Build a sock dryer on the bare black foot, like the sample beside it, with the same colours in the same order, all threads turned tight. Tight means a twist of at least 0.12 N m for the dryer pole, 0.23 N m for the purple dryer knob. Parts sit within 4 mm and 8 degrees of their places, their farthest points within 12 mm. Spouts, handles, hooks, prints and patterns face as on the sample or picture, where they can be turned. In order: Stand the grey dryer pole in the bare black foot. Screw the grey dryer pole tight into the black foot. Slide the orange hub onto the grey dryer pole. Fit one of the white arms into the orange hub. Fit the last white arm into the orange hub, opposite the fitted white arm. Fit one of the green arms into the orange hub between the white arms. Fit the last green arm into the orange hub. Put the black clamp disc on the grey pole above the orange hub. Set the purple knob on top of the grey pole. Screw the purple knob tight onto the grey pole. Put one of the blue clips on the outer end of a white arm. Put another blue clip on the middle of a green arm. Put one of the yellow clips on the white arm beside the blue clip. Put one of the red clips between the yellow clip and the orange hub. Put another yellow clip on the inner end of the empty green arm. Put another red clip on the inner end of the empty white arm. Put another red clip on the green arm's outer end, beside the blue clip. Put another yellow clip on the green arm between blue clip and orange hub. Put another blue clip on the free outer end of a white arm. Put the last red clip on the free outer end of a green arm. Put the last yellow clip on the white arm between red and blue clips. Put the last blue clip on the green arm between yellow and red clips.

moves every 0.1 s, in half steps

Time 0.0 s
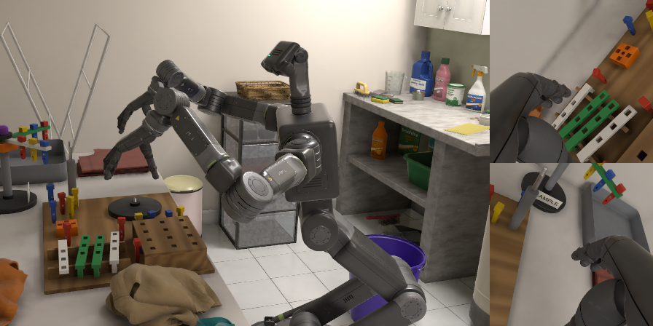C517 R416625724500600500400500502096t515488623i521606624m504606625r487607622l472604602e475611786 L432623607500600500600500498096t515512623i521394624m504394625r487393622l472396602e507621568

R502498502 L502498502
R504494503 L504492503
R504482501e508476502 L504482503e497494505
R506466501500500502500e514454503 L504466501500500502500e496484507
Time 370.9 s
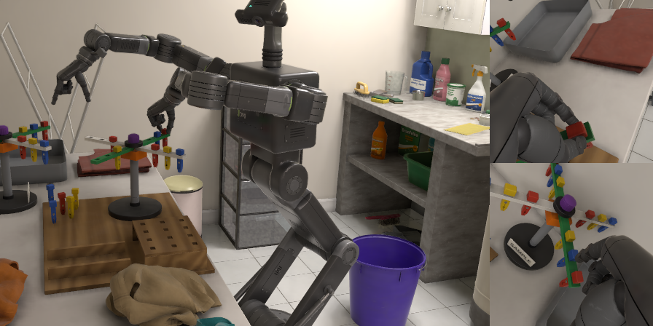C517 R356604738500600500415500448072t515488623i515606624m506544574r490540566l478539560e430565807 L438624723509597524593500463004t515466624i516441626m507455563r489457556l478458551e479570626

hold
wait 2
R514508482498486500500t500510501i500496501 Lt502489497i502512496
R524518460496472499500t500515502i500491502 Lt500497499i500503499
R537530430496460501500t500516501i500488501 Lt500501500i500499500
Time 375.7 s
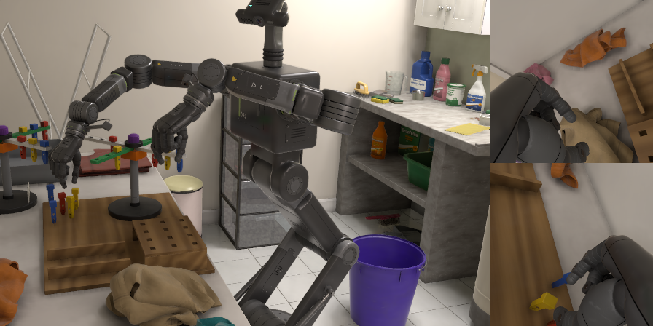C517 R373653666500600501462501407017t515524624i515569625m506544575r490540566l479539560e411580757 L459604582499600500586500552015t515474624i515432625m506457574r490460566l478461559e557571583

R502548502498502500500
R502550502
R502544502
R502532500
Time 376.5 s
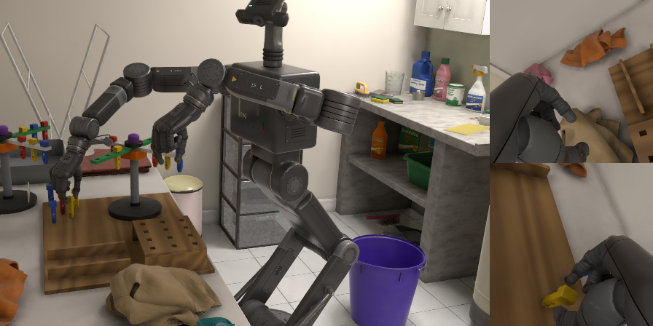C517 R373665666500600500461500408017t515524624i515569625m506543575r490540566l479539560e411588755 L459604582499600500586500552015t515474624i515432625m506457574r490460566l478461559e557571583

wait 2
Rt500504500i500497500
Rt500505500i500496500
Rt500505500i500495500
Rt500504500i500495500
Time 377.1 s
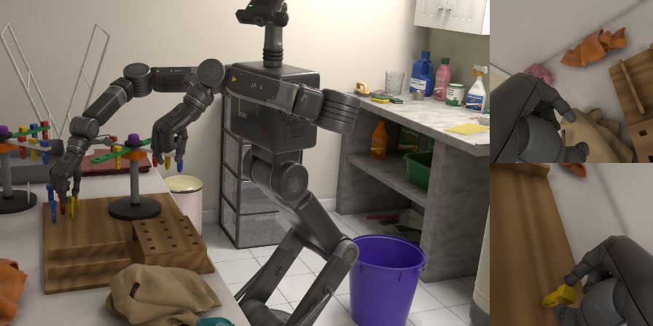C517 R373665666500600500461500408012t515528624i515567625m506543574r490540566l479539560e411588755 L459604582499600500586500552015t515474624i515432625m506457574r490460566l478461559e557572583

Rt500504500i500495500
Rt500504500i500495500
Rt500504500i500495500
Rt501500500i500498500
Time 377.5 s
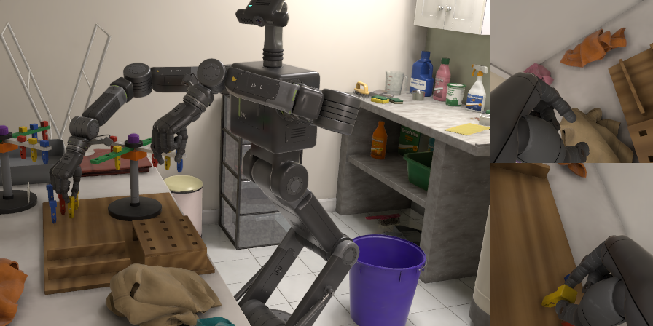C517 R373665666500600500461500408005t515532624i515561626m506543574r490540566l479539560e411588755 L459604582499600500586500552015t515474624i515432625m506457574r490460566l478461559e557572583

Rt501506498i501493498m500500499r500500499l500500499
Rt501513496i502487495m500500497r500500497l501500497
R502490502t501517494i503484494e500492500
R502468502m500500497r500500497l501501497e500476502
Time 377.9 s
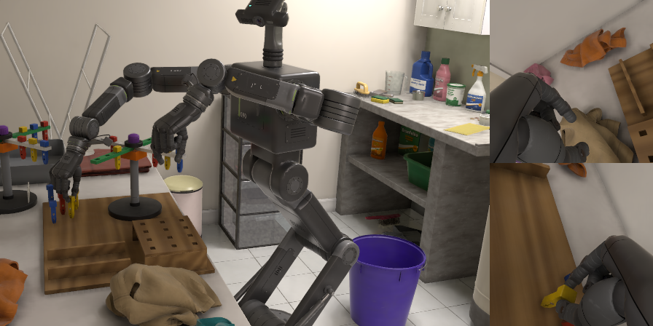C517 R373665666500600500461500408003t515533624i516559625m506544572r490540564l479539558e411587755 L459604582499600500586500552015t515474624i515432625m506457574r490460566l478461559e557572583

R504440503500496502500t502517494i503484494m500500497r500500497
R510410510500488500500m500500497r500500497l500500498
R521388518500478500500m500500497r500500497l500500498
R529372526500466500500e503460546
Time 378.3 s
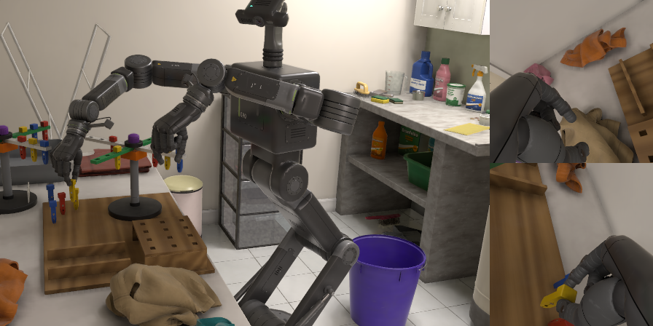C517 R374648667500600500469500405003t515534624i517559625m507544568r490540560l479540554e411580760 L459604582499600500586500552015t515474624i515432625m506457574r490460566l478461559e557572583

R536370532500458500500m500500497r500501497l500501498e505462546
R540370535500452498500e509464538
R545372538498450498500m500500497l500501498e508466532
R552376543498448498500
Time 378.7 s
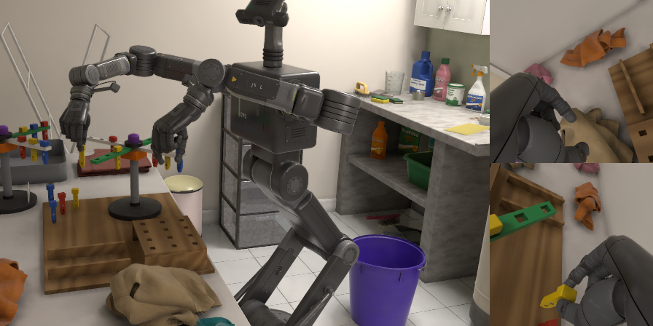C517 R382623674500600499499499400003t515534624i517559625m507544565r490541557l478541552e412572769 L459604582500600500586500552015t515474624i515432625m506457574r490460566l478461559e557572583

R561380549498444498500m500501498r500501499l500501499
R576396556501438496500
R589416563501434496500e509482526
R600442569499432494500r499502499e509492535
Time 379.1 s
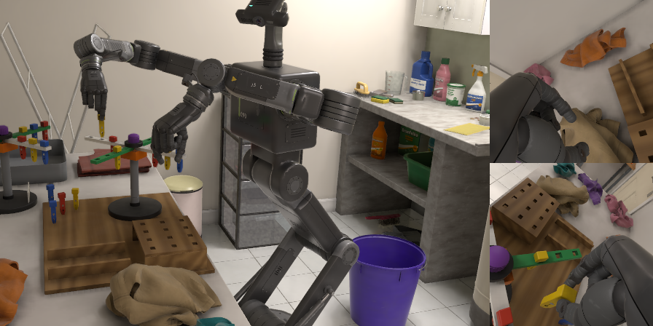C517 R394603683501600499534499406003t515534624i517559625m507545563r490541557l478542551e414568775 L459604582499600500586500552015t515474624i515432625m506457574r490460566l478461559e557572583

R609466575499430494500e509502538
R615490576499428496500e508510540
R612506574498430498500e507514536
R590524557500438502500
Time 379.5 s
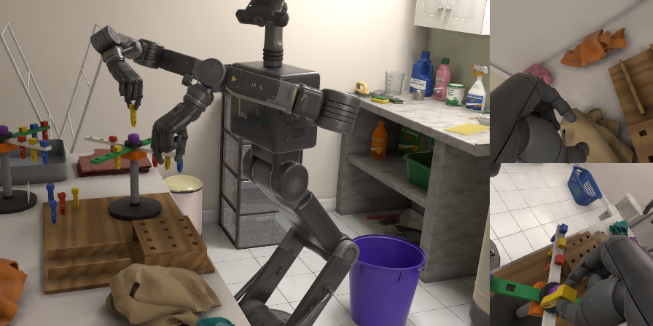C517 R419598699503600499578497437003t515534624i517559625m507545563r490543556l478542551e416569783 L459604582499600500586500552015t515474624i515432625m506457574r490460566l478461559e557572583

R563536539499452504500
R533546519501472504500
R513546509
R502528502
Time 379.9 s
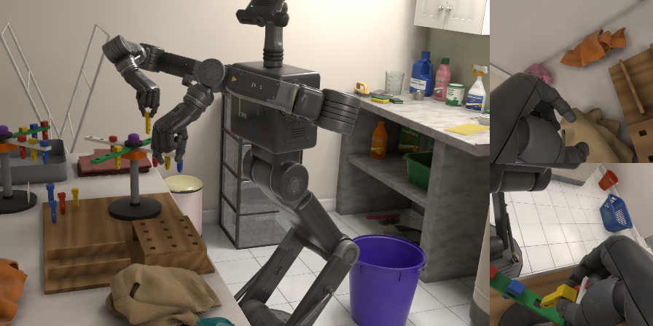C517 R427606704500600499590500457003t515534624i517559625m507545563r490543556l478542551e416573785 L459604582499600500586500552015t515474624i515432625m506457574r490460566l478461559e557572583

R500510502500500498500
hold
hold
R504498501496510497500
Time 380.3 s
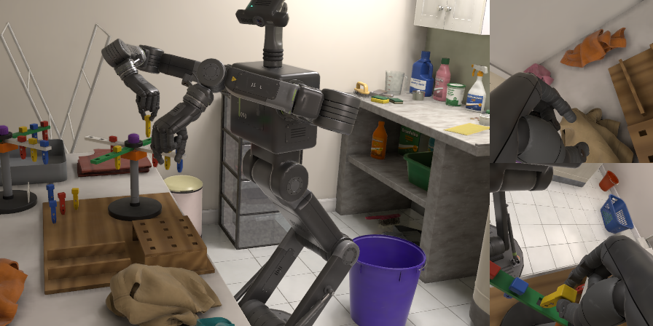C517 R427608704501600500590499457003t515534624i517559625m507545563r490543556l478542551e416573785 L459604582499600500586500552015t515474624i515432625m506457574r490460566l478461559e557572583

R504502499495516495500
R504506501495514497500t503517495m500500499
R504510501
R502516502
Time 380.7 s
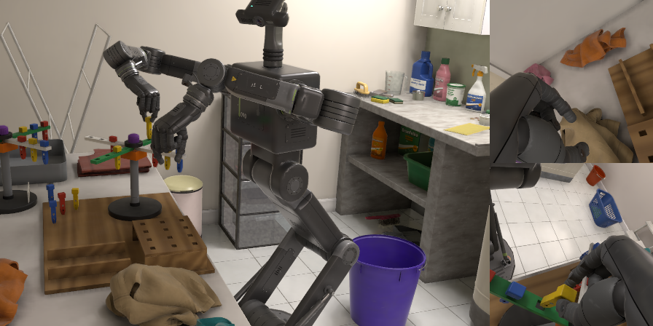C517 R428609703503600496586496449003t516534624i517559625m507545563r490543556l478542551e417575788 L459604582499600500586500552015t515474624i515432625m506457574r490460566l478461559e557572583

R502522502e502500502
R502532502
R502548502
R500560500
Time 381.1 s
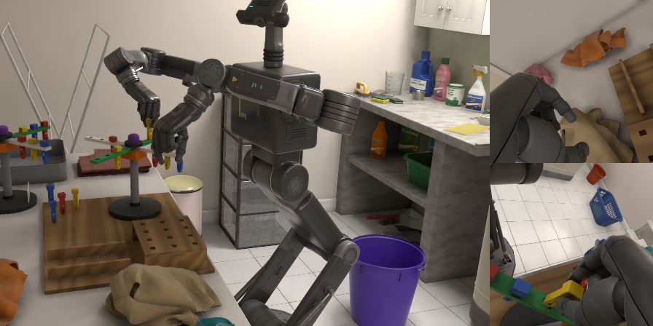C517 R428615703503600496586496449000t516536624i517556625m507545562r490543556l478542551e417576789 L459604582499600500586500552015t515474624i515432625m506457574r490460566l478461559e557572583

R500558502
R502540502
R502514502500500500500
hold
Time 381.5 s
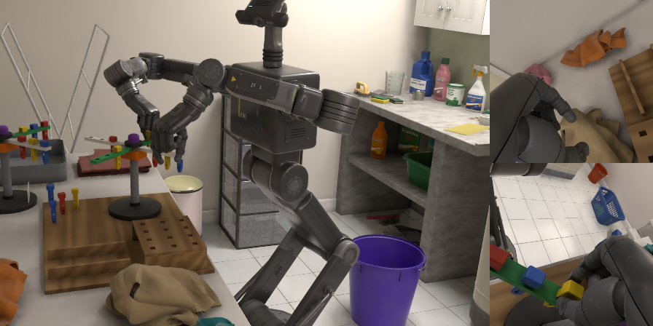C517 R428624703503600496586496449000t516536624i517557625m507545562r490543556l478542551e417580789 L459604582499600500586500552015t515474624i515432625m506457574r490460566l478461559e557572583

hold
hold
Rt501508498i500493498
Rt500500499i500499500
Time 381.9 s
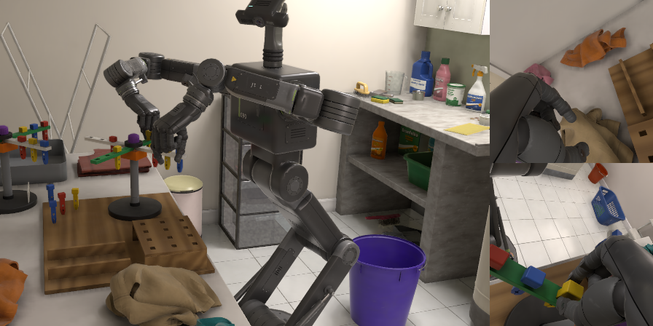C517 R428624703503600497586496450000t516536624i517557625m507545562r490543556l478542551e417580789 L459604582499600500586500552015t515474624i515432625m506457574r490460566l478461559e557572583

Rt500499500i500501500
Rt500499500i500501500
Rt500499500i500502500
Rt500498500i500502500
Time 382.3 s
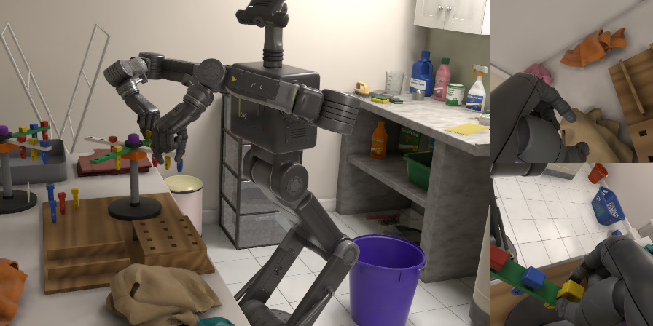C517 R428624703503600497586496450003t516534624i516559625m507545562r490543556l478542551e417580789 L459604582499600500586500552015t515474624i515432625m506457574r490460566l478461559e557572583

Rt500494500i500506500m500499504r500499504l501498502
Ri499506500l500499503
Rm500499507r500498506l500498505
Rr500500504l500499504
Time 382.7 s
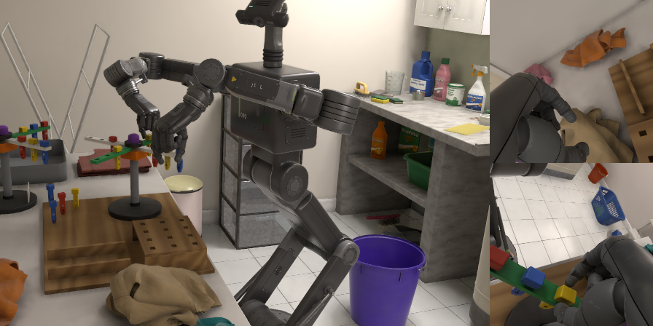C517 R428624703503600497586496449011t516528624i516565625m507543567r490541560l478540555e417580789 L459604582499600500586500552015t515474624i515432625m506457574r490460566l478461559e557572583

Rr500501503
Rm500500502r500500502l501500502
Rm500500502r500500502
Ri499500500m500500502l501500502
Rm499500502r500499501
Rm499500502r500499501
hold
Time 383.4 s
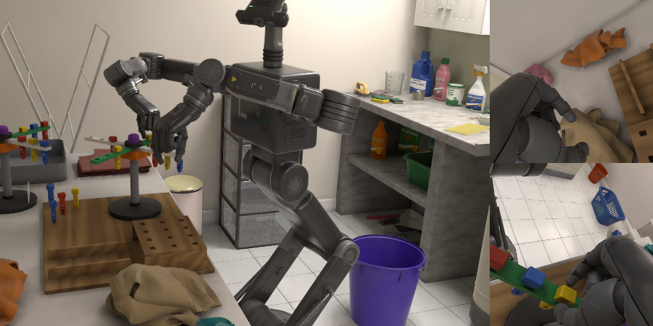C517 R428624703503600497586496449012t516528624i515566625m506543573r490541565l479539559e417580789 L459604582499600500586500552015t515474624i515432625m506457574r490460566l478461559e557572583

Rr500499501
Rm500501501
R502494500t499496500i500504500
R502474500t499494500i500506500
R498452500500502500500
R480438490504514501500e500468490
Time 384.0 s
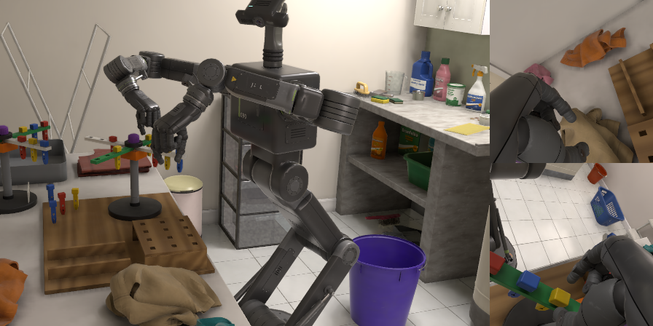C517 R428619703503600497586496449020t515523624i515571625m506544574r490540566l479539559e417579789 L459604582499600500586500552015t515474624i515432625m506457574r490460566l478461559e557572583

R456438477510532502500
R423452456514554503500
R397470442517570506500
R385480434519578508500e490462439
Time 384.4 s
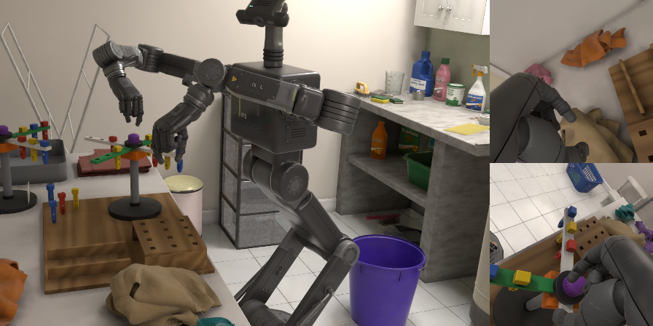C517 R413609695502600505564503423021t515522624i515572625m506544574r490540566l479539559e415572782 L459604582499600500586500552015t515474624i515432625m506457574r490460566l478461559e557572583

R384482429518582510500e494454431
R384484426516584509500e496458422
R389492422513586507500e497466414
R400514420511588506500
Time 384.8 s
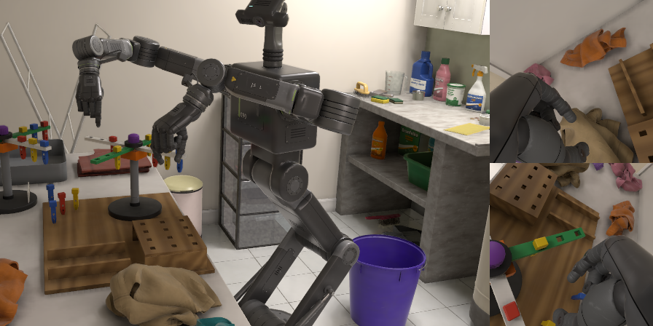C517 R390607681504599516511516402021t515522624i515572625m506544574r490540566l479539559e414564766 L459604582499600500586500552015t515474624i515432625m506457574r490460566l478461559e557572583

R414538419509588508500
R432572423507588514500
R445594428507586524500e510498412
R456610434508582530500e516502401
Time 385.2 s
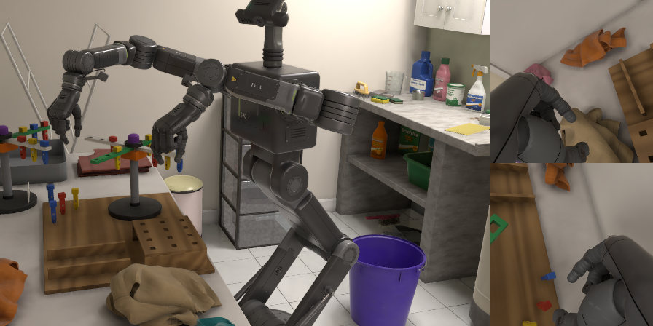C517 R375619665507598519452520415021t515522624i515572625m506544574r490540566l479539559e415563748 L459604582500600500586500552015t515474624i515432625m506457574r490460566l478461559e557572583

R461614439507578534500e523514384
R465616442505574538500e527544379
R468612449503566537500e525584387 Le498500500
R478596467502548529500e520594420
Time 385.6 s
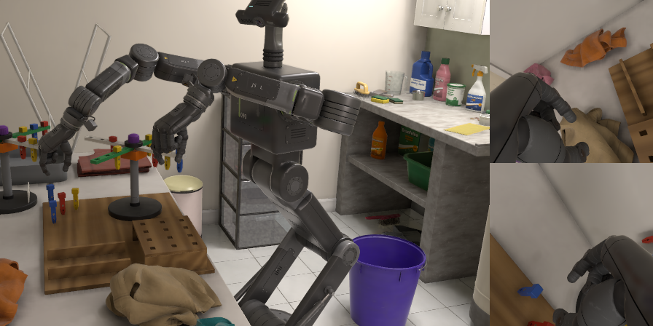C517 R366642653495597523413507451021t515522624i515572625m506544574r490540566l479539559e419571726 L459604582499600500586500552015t515474624i515432625m506457574r490460566l478461559e557572583

R488570489501526516500e511574457
R495536503500510508500
R499514506
hold
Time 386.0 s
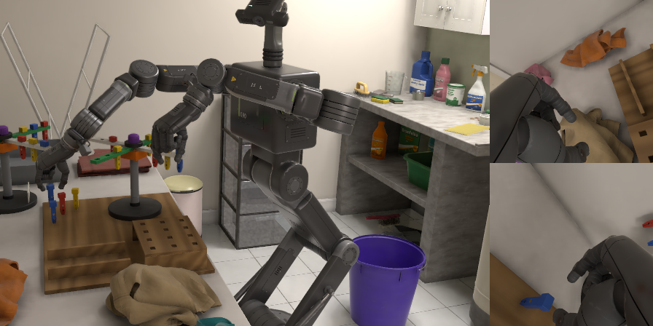C517 R364651652490597524407500462021t515522624i515572625m506544574r490540566l479539559e420580720 L459604582499600500586500551015t515474624i515432625m506457574r490460566l478461559e557571583

hold
hold
R502498502
R501500504
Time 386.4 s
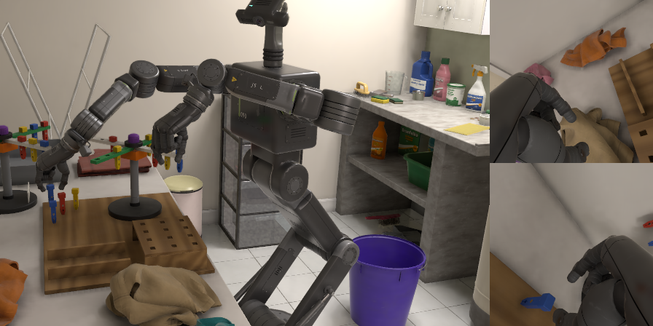C517 R364651651490596524407500462021t515522624i515572625m506544574r490540566l479539559e421581720 L459604582499600500586500552015t515474624i515432625m506457574r490460566l478461559e557572583

R498514508498502500500e498516502
R498530512e494532507
R495544513500502500500e497540504
R495548515 Le500490502
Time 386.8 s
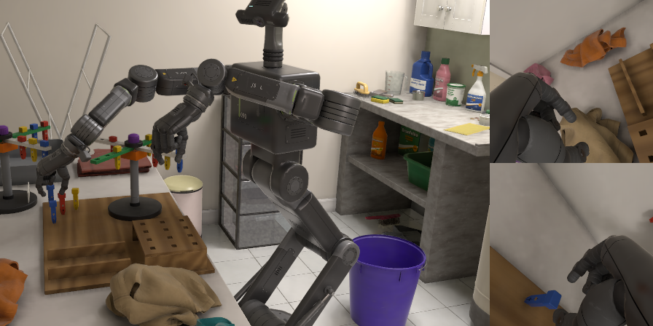C517 R364657653491597524407500463021t515522624i515572625m506544574r490540566l479539559e420585721 L459604582499600500586500552015t515474624i515432625m506457574r490460566l478461559e557572583

R497544514
R498532512
R500520508
hold
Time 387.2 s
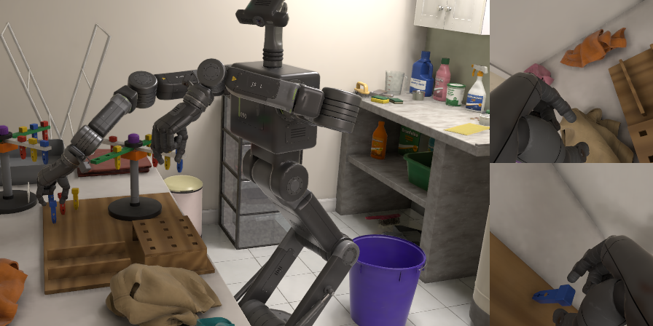C517 R363664655491597524407500463021t515522624i515572625m506544574r490540566l479539559e420590721 L459604582499600500586500552015t515474624i515432625m506457574r490460566l478461559e558570583

hold
hold
Rt500504500i500496500
hold
Rt500504500i500496500
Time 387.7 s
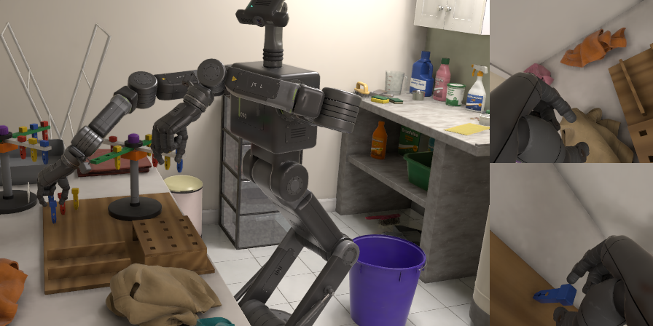C517 R363665655491597524407500463018t515524624i515570625m506544574r490540566l479539559e420590721 L459604582499600500586500552015t515474624i515432625m506457574r490460566l478461559e558571583

Rt500504500i500496500
Ri500496500
Rt500503500i500495500
Rt500503500i500495500
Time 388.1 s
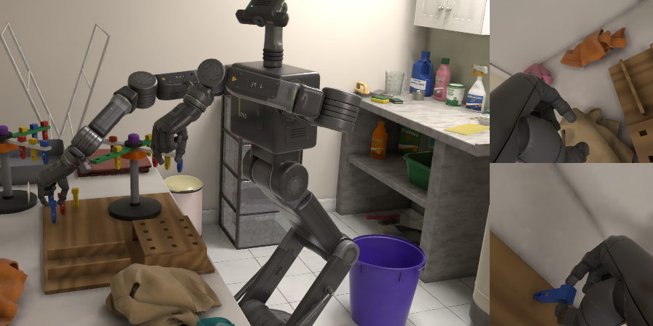C517 R363665655491597524407500463011t515528624i515565625m506544574r490540566l479539559e420590721 L459604582499600500586500552015t515474624i515432625m506457574r490460566l478461559e558571583

Rt500503500i500495500
Rt500499500i500499500
Rt501506499i501493498m500500499r500500499
Rt501513497i502488496m500500497r500500497l500500497
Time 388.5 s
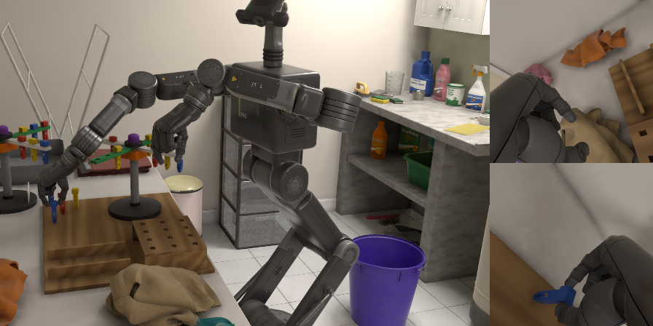C517 R363665655491597524407500463009t515529624i515562625m506544574r490540566l479539559e420590721 L459604582499600500586500552015t515474624i515432625m506457574r490460566l478461559e558571583

Rt502517495i503484495
R500484502m500500497r500500497
R500460502t501517494i502483494m500500497r500500497l501501498
R501438506498502500500t502516495m500500497l501501498
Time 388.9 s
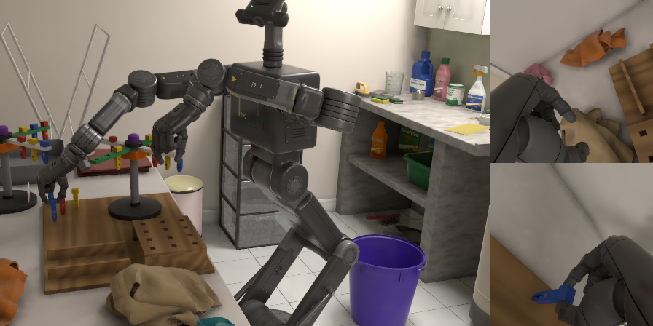C517 R363662654491597524407500463007t515531624i516562625m506544570r490540562l479540556e419588722 L459604582499600500586500552015t515474624i515432625m506457574r490460566l478461559e558571583

R505428515498506500500m500500497r500500497l501501498
R509428528498512500500m500500497l500500498
R512430539498518500500m500500497r500501497l500500498e490446531
R516426554498526500500
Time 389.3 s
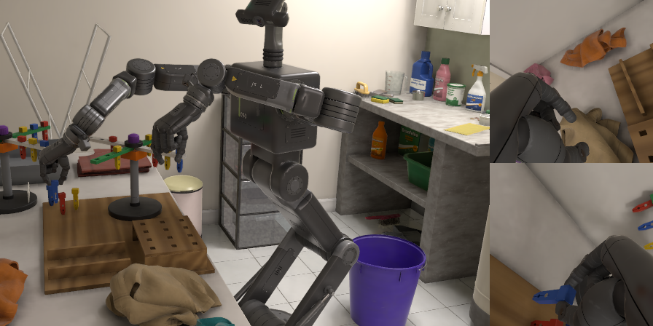C517 R365648659492597523405499470007t515531624i515561625m506544566r490540559l479540553e417578728 L459604582499600500586500552015t515474624i515432625m506457574r490460566l478461559e558571583

R522410572498534498500m500500497r500501498l500501498
R527402587498540498500
R531402598500546498500
R534408605500550498500m500501499r500501499e502438562
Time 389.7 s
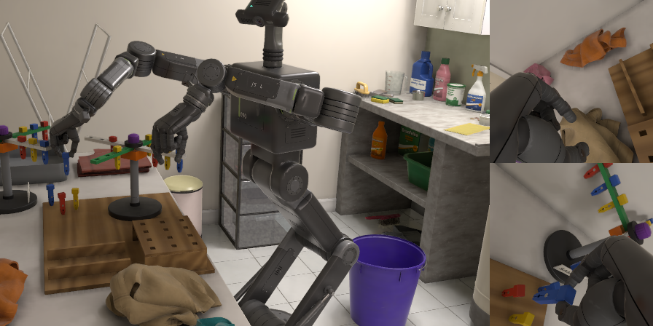C517 R370629675499597523400500497007t515531624i515561625m506544563r490541557l478541551e415566741 L459604582499600500586500552015t515474624i515432625m506457574r490460566l478461559e558571583

R534410605500552498500e508438561
R532408602503550496500
R530408594505546497500r499502499
R525420579505538497500
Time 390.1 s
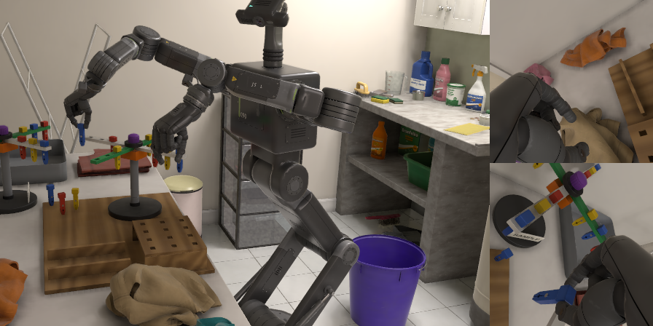C517 R377611695507597522405500531007t515531624i515561625m506545563r490542556l478541551e417554753 L459604582499600500586500552015t515474624i515432625m506457574r490460566l478461559e558571583

R519442559504528499500
R512476539502518498500
R506510522502510498500
R504526511
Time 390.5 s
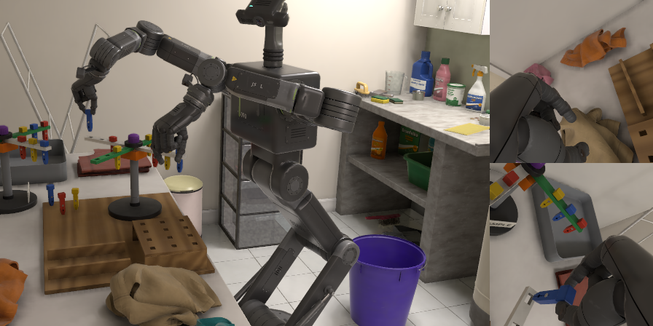C517 R380605703511597522410500544007t515531624i515561625m506545563r490543556l478542551e418552758 L459604582499600500586500552015t515474624i515432625m506457574r490460566l478461559e558571583

R501516504
hold
R502498502
hold
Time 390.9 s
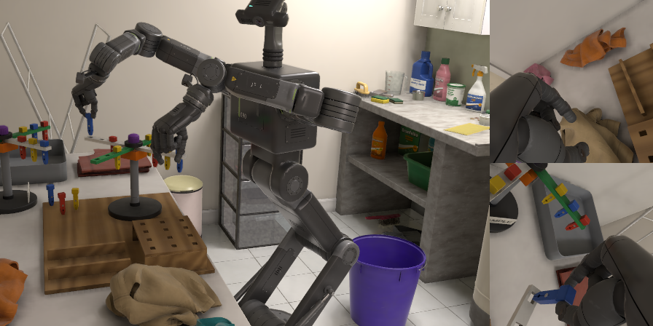C517 R380608704512597523410500544007t515531624i515561625m506545563r490543556l478542551e417553758 L459604582499600500586500552015t515474624i515432625m506457574r490460566l478461559e558571583

hold
R500502502
R498506502500502500500
R500514502
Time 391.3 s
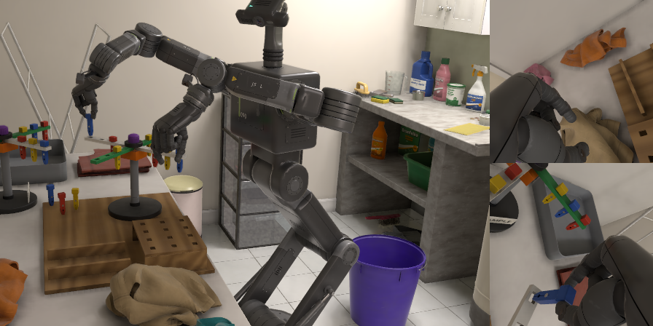C517 R380608704512597523410500544007t515531624i515561625m506545563r490543556l478542551e417553758 L459604582499600500586500552015t515474624i515432625m506457574r490460566l478461559e558571583

R501524504
R501532504e496510499
R501540504e495512495
R502550502e493518494
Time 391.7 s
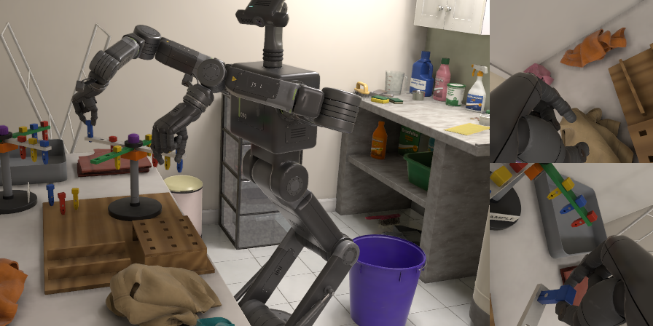C517 R380615704512597523411500545007t515531624i515561625m506545563r490543556l478542551e416556757 L459604582499600500586500552015t515474624i515432625m506457574r490460566l478461559e558571583

R502556502
R502540502
hold
hold
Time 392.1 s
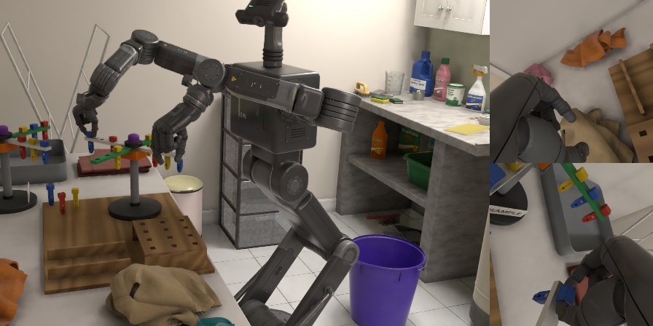C517 R380623704512597523411500545007t515531624i515561625m506545563r490543556l478542551e415559757 L459604582499600500586500552015t515474624i515432625m506457574r490460566l478461559e558571583

hold
Rt500508498i501491498
Rt499500500i500499500
Rt500499500i500501500
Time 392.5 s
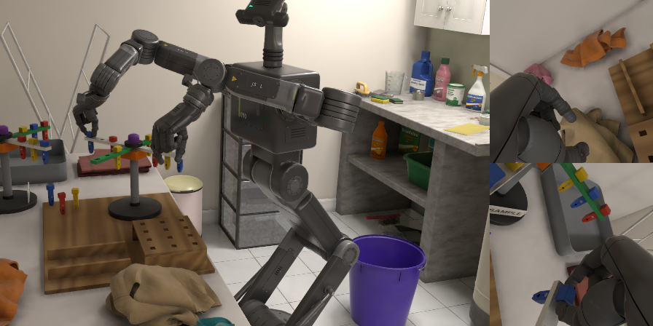C517 R380623704512597523411500545008t515531624i515562626m506545563r490543556l478542551e415559757 L459604582499600500586500552015t515474624i515432625m506457574r490460566l478461559e558571583

Rt500498500i500501500
Rt501498500i500502500
Rt501498500i500502500
Rt500495500i500506499m500498503r500498504l500499502
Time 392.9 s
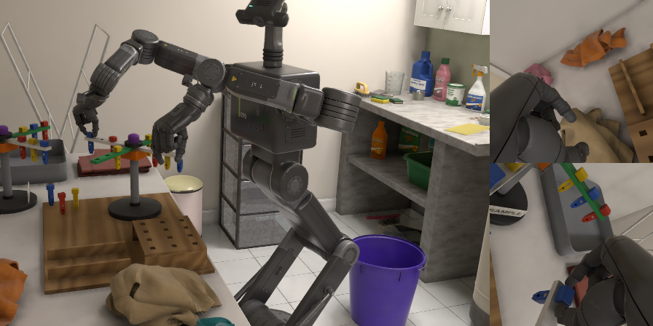C517 R380623704512597523411500545012t515527624i515565626m506545563r490543556l478542551e415559757 L459604582499600500586500552015t515474624i515432625m506457574r490460566l478461559e558571583

Rt500496500m500499504r500499503l501498505
Ri500504500m500499507r500498507l500499504
Rm500500506r500500504
Rm500500503r500500503l500500502
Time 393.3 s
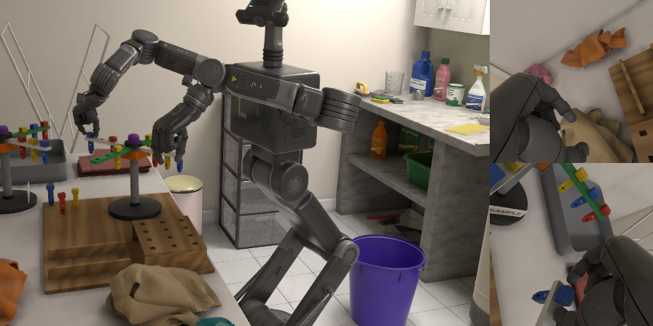C517 R380623704512597523411500545018t515524624i515570625m506543570r490541562l478540556e415559757 L459604582499600500586500552015t515474624i515432625m506457574r490460566l478461559e558571583

Rm500500502r500500502
R500486502m500500502r500500502l501500502
R500462502m500500502r500500502
R500448500498502502500m500500502l500500501
